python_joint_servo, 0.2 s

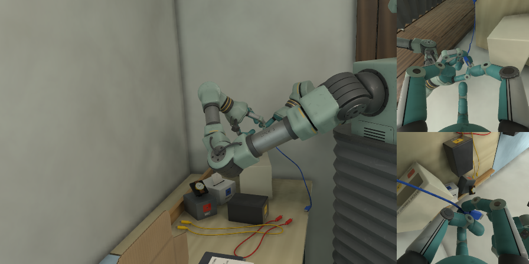R joints 51 -7 -43 95 93 -112 19, 456 201 260, 1 68 -73, 3 73 68, 13, tips 0 27 101, 8 1 130, -8 1 131. L joints 41 45 -9 101 153 -129 -11, 454 245 324, 0 -78 -62, 18 61 -77, 31, tips 0 24 133, 20 -12 133, -21 -12 133. Torso joints 432. Base. Camera -652 858 625, 92 -31 -24, -34 -94 -8
right.servo_j([0.890, -0.118, -0.758, 1.658, 1.626, -1.950, 0.332])
right.gripper.move(0.013)
right.move_thumb(0.000, 0.027, 0.101)
right.move_index(0.008, 0.001, 0.130)
right.move_middle(-0.008, 0.001, 0.131)
left.servo_j([0.720, 0.792, -0.150, 1.762, 2.670, -2.255, -0.189])
left.gripper.move(0.031)
left.move_thumb(0.000, 0.024, 0.133)
left.move_index(0.020, -0.012, 0.133)
left.move_middle(-0.021, -0.012, 0.133)
torso.move(0.432)
base.move(0.000, 0.000, 0.000)

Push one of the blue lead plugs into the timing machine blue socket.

right.gripper.move(0.000)
right.move_thumb(0.000, 0.027, 0.100)
right.move_index(0.002, 0.002, 0.127)
right.move_middle(-0.003, 0.000, 0.128)
left.servo_j([0.720, 0.791, -0.149, 1.763, 2.670, -2.254, -0.189])
left.gripper.move(0.019)
left.move_thumb(0.000, 0.025, 0.137)
left.move_index(0.010, -0.006, 0.136)
left.move_middle(-0.011, -0.007, 0.136)
